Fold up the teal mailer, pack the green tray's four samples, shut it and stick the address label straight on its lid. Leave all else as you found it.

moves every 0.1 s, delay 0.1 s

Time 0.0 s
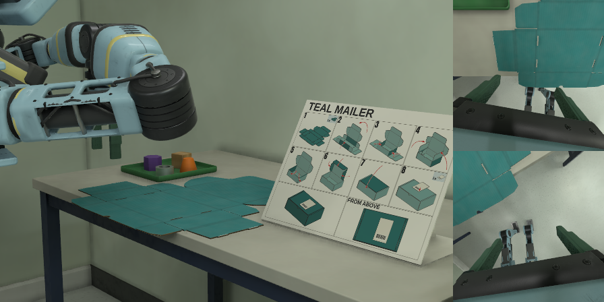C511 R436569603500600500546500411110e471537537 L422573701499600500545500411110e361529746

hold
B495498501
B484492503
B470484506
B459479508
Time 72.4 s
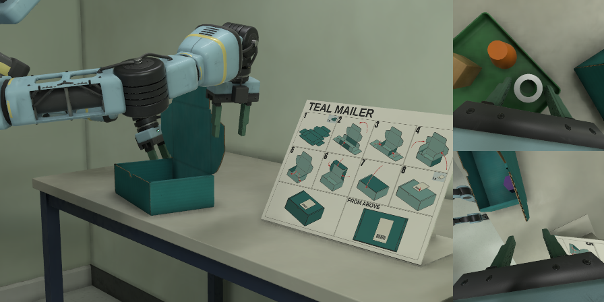C511 R497569658490598515590502544056e457536591 L452614760534593490471500404068e356564771

L500500500500500500460
L500500500500500500460
L500500500500500500490
L500500500500500500490
L500500500500500500490
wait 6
L499499501
hold
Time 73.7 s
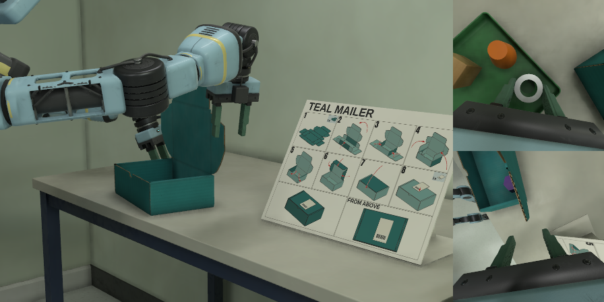C511 R497569658490598515590502544056e457536591 L452614760534593490471500404051e356564771

hold
hold
L500476500
L498454499
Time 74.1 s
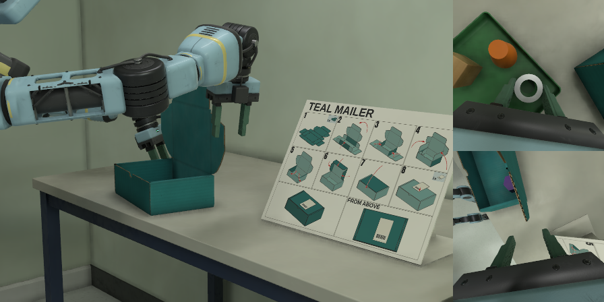C511 R497569658490598515590502544056e457536591 L451614760534593490471500404051e356564771

L486448498500498500500e491477510
L472457495500495500500e479480514
L462467489499493500500e470486515
L459475481499492500500e471491512
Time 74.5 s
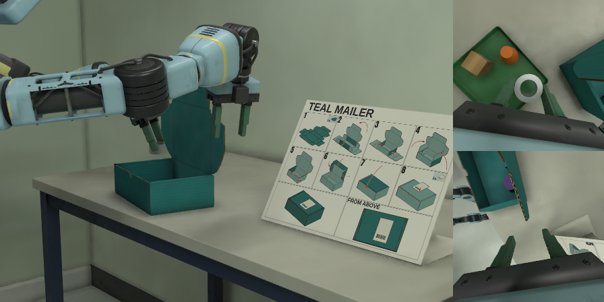C511 R497569658490598515590502544056e457536591 L446595759535593492475501403051e351556775

L474484466499491501500e488494505
L494492452499490501500
L508497444500491501500
L513498444500492500500
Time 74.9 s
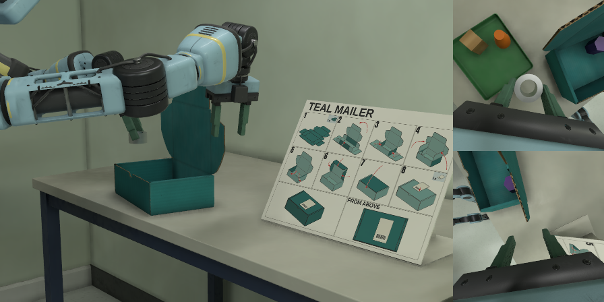C511 R497569658490598515590502544056e457536591 L435587746536593496488500401051e347553777

L515499445500492500500
L516501446499492500500
L517501446499492500500e541499473
L517501445500492500500e542496469
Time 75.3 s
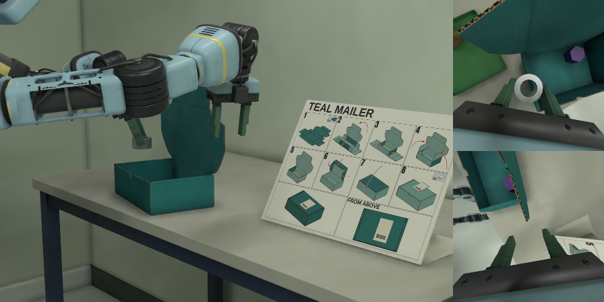C511 R497569658490598515590502544056e457536591 L441586722536593500501500400051e364555769

L517500446500492500500e541497465
L517501446500492500500e539499461
L518501446500492499500e537499457
L518504448500492499500e533499456
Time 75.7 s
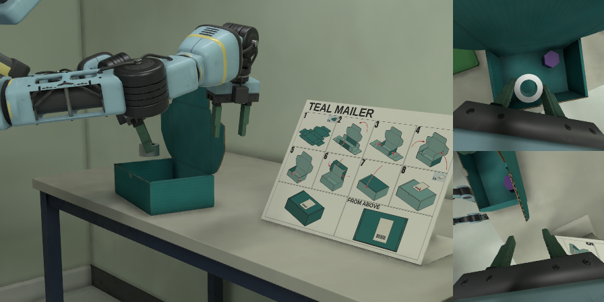C511 R497569658490598515590502544056e457536591 L448587699535594505513500401051e381553754

L517518460500494500500e523506464
L515535474500496500500e513515474
L512548490e502524488
L508551501499499499500e496526496
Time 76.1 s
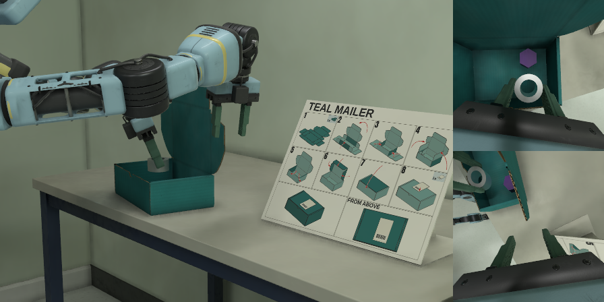C511 R497569658490598515590502544056e457536591 L456595681534593509522501403051e392556738

L504543504e494522500
L502531503500500500515e496515500
L501516502
L500505501
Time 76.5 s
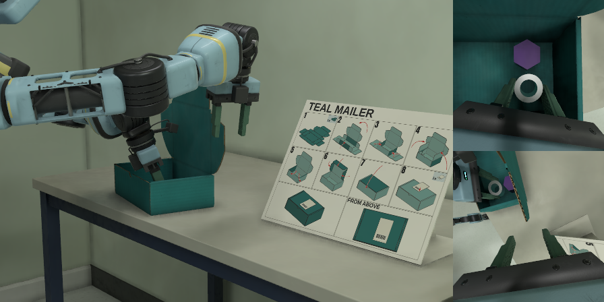C511 R497569658490598515590502544056e457536591 L458613681535593508523500403056e390565736

hold
hold
hold
L497476498501497499500
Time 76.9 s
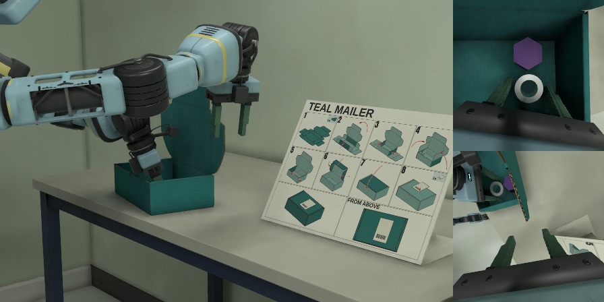C511 R497569658490598515590502544056e457536591 L458614681535593509523500403066e390566736

L494452498501495497500
L492442500502494496500e505471503
L490448509502492497500e503472505
L487465526502492497500e492481520
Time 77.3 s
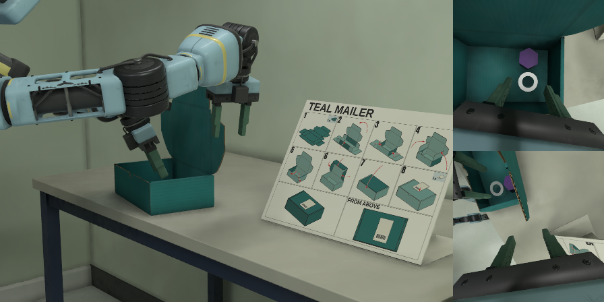C511 R497569658490598515590502544056e457536591 L455595681538592513530501405066e392558737

L483484545502493497500
L481494554502493497500
L480498555502493497500
L480499554502493497500
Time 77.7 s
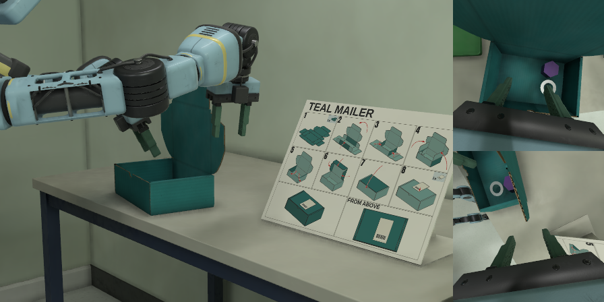C511 R497569658490598515590502544056e457536591 L448588700541589520541502409066e385554749

L481500555502493497500e464500535
L481500555502494498500e462497533
L481499556502494498500e460497530
L482500555502493497500e459499527
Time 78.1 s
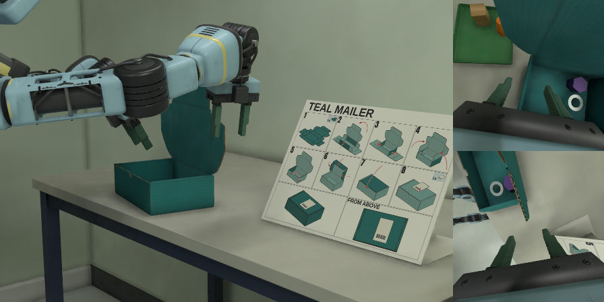C511 R497569658490598515590502544056e457536590 L440587724542587526550502413066e369554765

L484501555503493497500e460499523
L487502557503493497500e461500519
L493502557502493497495e465500515
L506506555502493497500e479500508
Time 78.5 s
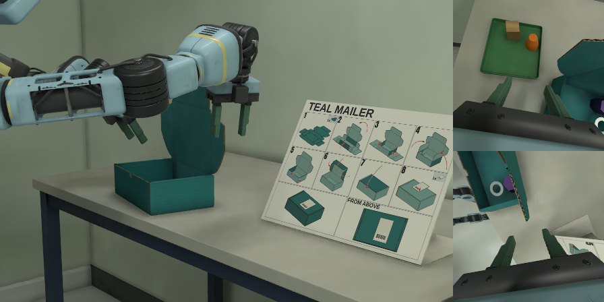C511 R497569658490598515590502544056e457536591 L434588748543584534558503419066e352554775

L519508551502493497500
L530510547502493496500
L536511545502494496500
L538511543502494497500
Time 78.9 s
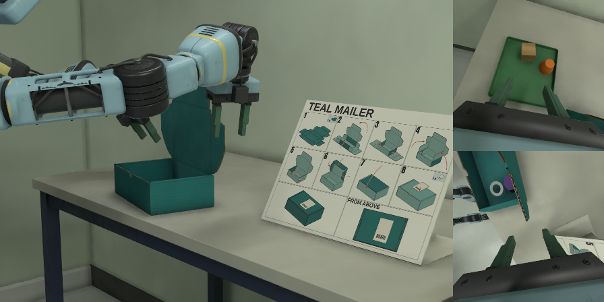C511 R497569658490598515590502544056e457536591 L443592770543581540567501425061e347555777

L537511542502493497500e524502489
L538511542503493496500
L535510539503494496500
L522507523
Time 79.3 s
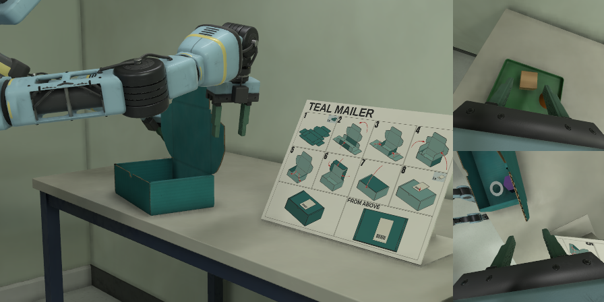C511 R497569658490598515590502544056e457536591 L459597789542578547574501432061e357557772

L508502508501499499500
hold
hold
L501501499
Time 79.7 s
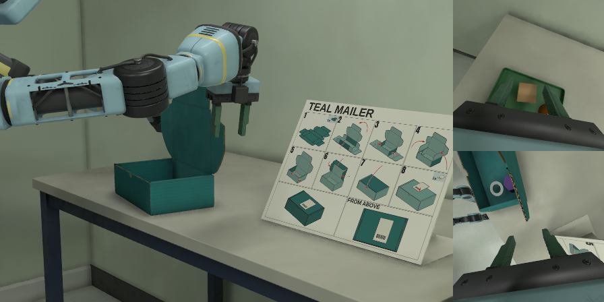C511 R497569658490598515590502544056e457536591 L462598793542576548575500434061e362557769

hold
L501508499500496500500
L502522498499489500500
L502533498499489500500
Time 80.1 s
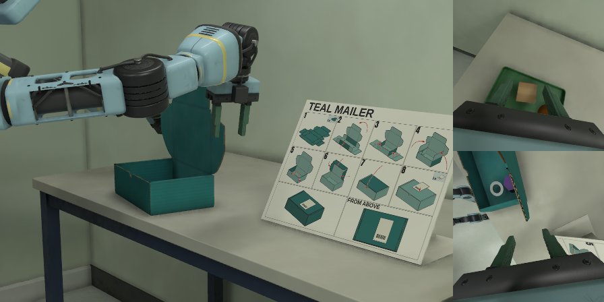C511 R497569658490598515590502544056e457536591 L463600793540577550578500437061e363558769

L502535499500494500500
L500527500e502510495
L500512499e500502499
hold
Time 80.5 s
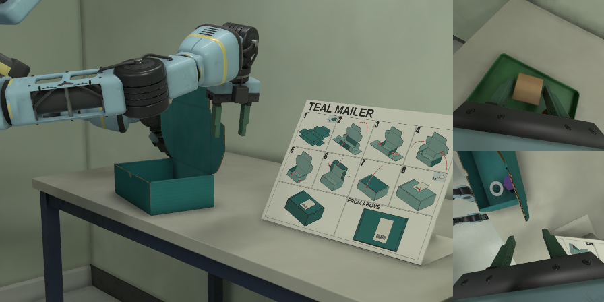C511 R497569658490598515590502544056e457536591 L463613792536577553583500444061e367564764

hold
L500500500500500500460
L500500501500500500460
L500500500500500500460
L500500500500500500460
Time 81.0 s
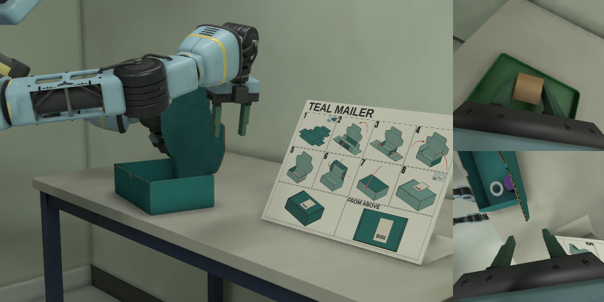C511 R497569658490598515590502544056e457536591 L463613792536577553583500444046e367564765

L500500500500500500490
L500500500500500500490
L500500500500500500490
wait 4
L500476500
L498454498
L489451488499502500500
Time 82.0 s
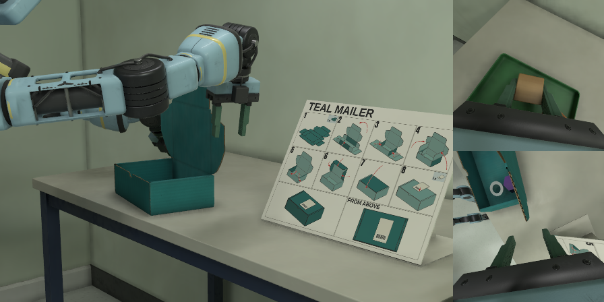C511 R497569658490598515590502544056e457536591 L463610792536577553583500444045e367562765

L479464475499505501500e480485516
L471477466499507502500e474490517
L465487460498508503500e474495515
L463492458498508503500e474498513
